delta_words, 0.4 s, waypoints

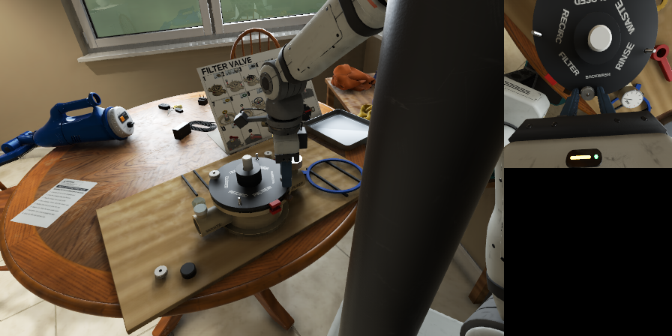R 38 400 531, -1 100 0, 0 0 100, 34. Base. Camera 529, -6 57 82, 100 10 0

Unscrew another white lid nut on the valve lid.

R right 0 tipnear 1 cw 51 B500500500
